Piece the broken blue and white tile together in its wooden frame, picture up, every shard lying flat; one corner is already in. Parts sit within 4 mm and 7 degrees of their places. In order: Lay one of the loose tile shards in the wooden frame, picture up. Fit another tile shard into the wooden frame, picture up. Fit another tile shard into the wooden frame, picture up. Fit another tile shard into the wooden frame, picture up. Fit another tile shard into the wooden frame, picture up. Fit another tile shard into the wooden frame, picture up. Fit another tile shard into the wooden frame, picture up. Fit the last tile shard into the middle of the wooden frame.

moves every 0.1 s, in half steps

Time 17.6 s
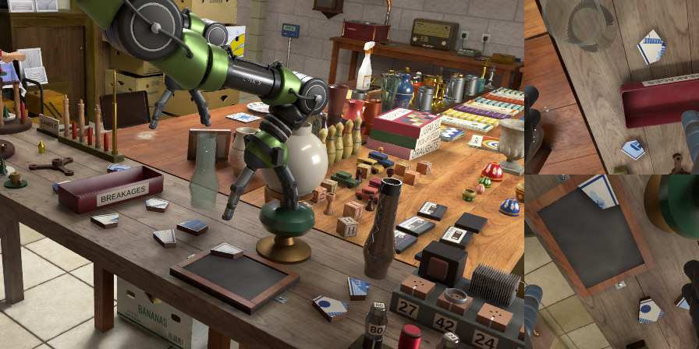C519 R510602506500600500584500554126t500425646i512574647m488574647e456516471 L455591608500600500416500446126t500575645i512426647m488426647e403505571

R496498498t500501500i500499500m500499500 L495496496t500499500i500501500m500501500
R498502494502508496500t500509500i500491500m500491500 L494504506504504495500t500491500i500509500m500509500
R501508490505522492500t500512500i500488500m500488500 L491514520509510487500t500488500i500512500m500512500
R500518478507542489500t500511499i500489499m500489499 L471528540516524480500t500489500i500511500m500511500
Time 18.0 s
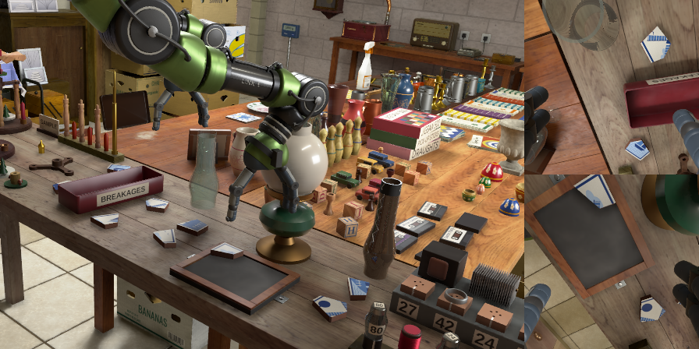C519 R510603506502600501587498549111t500435646i512563647m488563647e455518470 L455593610503600502415504448112t500565646i512436647m488436647e401507571

R499526468510562486500t500510499i500490499m500490499 L445540556521540477500t500489500i500511500m500511500
R492530453511580488500t500511500i500489500m500489500 L409546562522552482500t500489500i500511500m500511500
R482530442511590491500i500494500m500494500 L376546555516556492500t500489500i500511500m500511500
R467530429508596497500t500511501i500492501m500492501 L351544542509556504500t500496500i500503500m500503500
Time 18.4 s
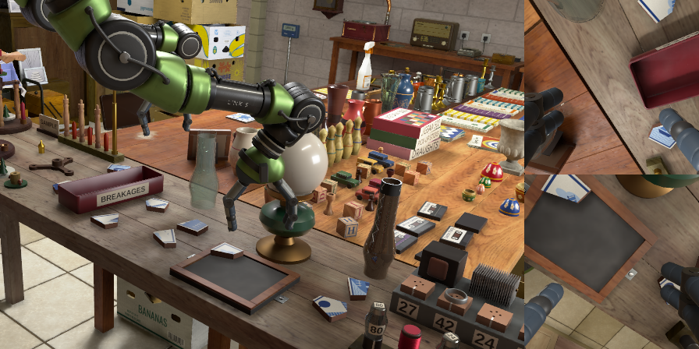C519 R509608499509599504599490510089t500447646i512553647m488553647e448526461 L442600620514599509405516473087t500552646i512449647m488449647e387522566

R446528416504598507500t500503500i500496500m500496500 L337540527503552512500t500483500i500512500m500512500
R429526407502600515500t500507500i500494500m500494500 L332536512497546518500t500497500i500503500m500503500
R418524400498598520500t500520498i500484499m500484499 L330532501492540521500t500485499i500513500m500513500
R421524406499596517500t500505500i500496500m500496500 L330532497490536521500t500506500i500497500m500497500
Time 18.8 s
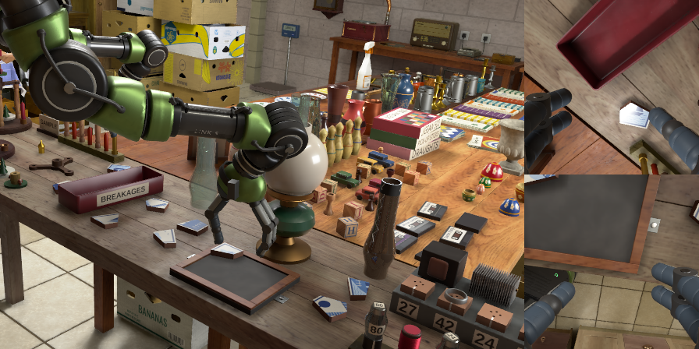C519 R499612485504600501591497458063t500461645i512541647m488541647e435535449 L416606622507600505400507497067t500541646i512457647m488457647e371532559

R434526414499590513500t500494500i500503500m500503500 L329536499490538518500t500506500
R450524432500576507500 L336538507492540514500
R466518450499560503500 L344542516496544509500
R478512469500540500500 L369538521499540506500
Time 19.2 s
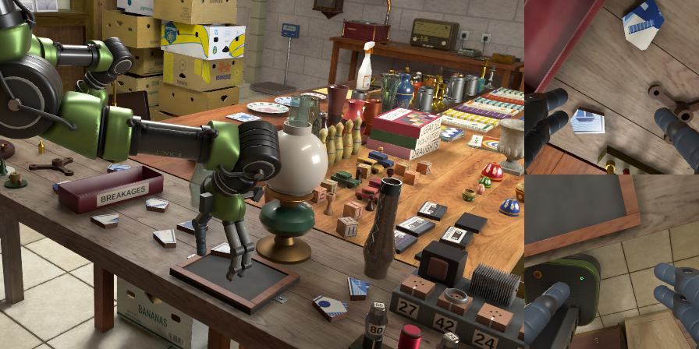C519 R491616474500600500567500426079t500451646i512547647m488547647e423540441 L391612623501600500402501518081t500549646i512452647m488452647e359538552

L397532520499534503500
R495502492500510500500 L433520514501522502500
L462510507
hold
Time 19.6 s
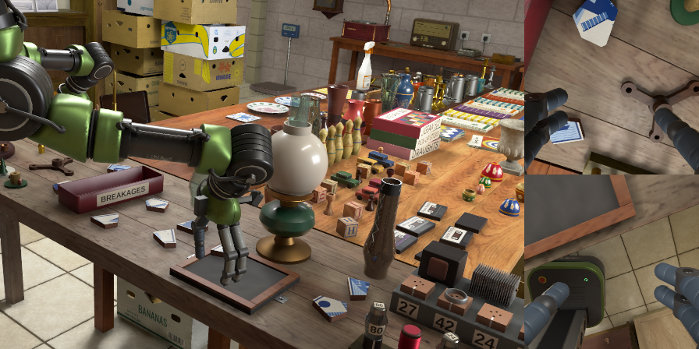C519 R491617473500600500562500421079t500451646i512547647m488547647e420541440 L380615626500600500405500530081t500549646i512452647m488452647e353540548

hold
L496498498500502500500
L499498498
hold
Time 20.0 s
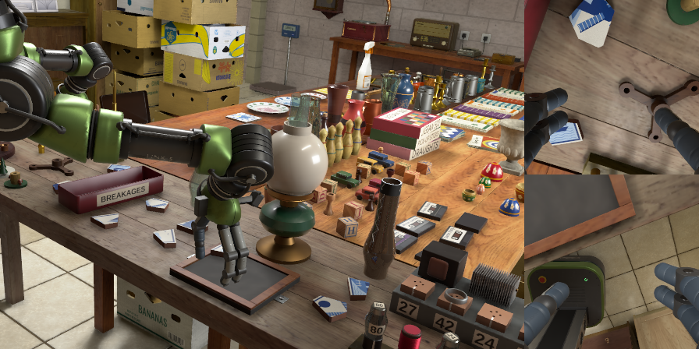C519 R491617473500600500562500421079t500451646i512547647m488547647e419541440 L380615626500600500405500531081t500549646i512452647m488452647e352540548

hold
hold
hold
hold
R498498497
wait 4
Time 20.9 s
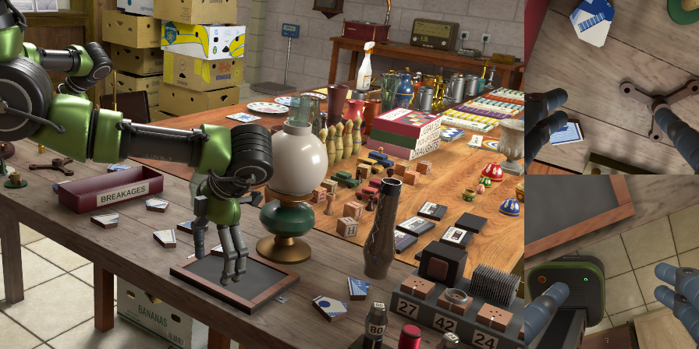C519 R490616473500600500562500421079t500451646i512547647m488547647e419541440 L380615626500600500405500531081t500549646i512452647m488452647e352540548

B503499500
B511496500
R500500500 B522491500
B533486500
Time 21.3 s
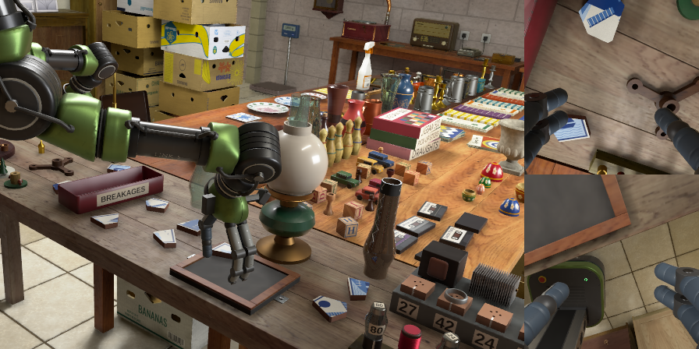C519 R496616474500600500562500421079t500451646i512547647m488547647e424541441 L385615627501600500405501531081t500549646i512452647m488452647e357540549

B542483499
B549480499
B553479499
L499500498 B554478500
